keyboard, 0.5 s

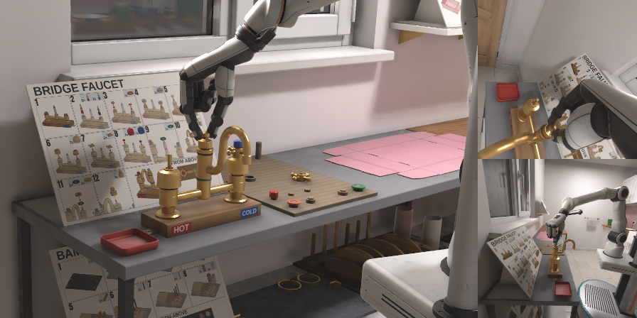R -52 365 1575, 0 100 -1, -100 0 7, 0, tips 11 55 177, 33 79 179, 9 63 100, -14 58 89, -31 58 79. Base. Camera 559, 1 26 97, 100 -4 0

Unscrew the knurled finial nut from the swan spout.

> z4 thumb -6 -24 4 index 2 22 5
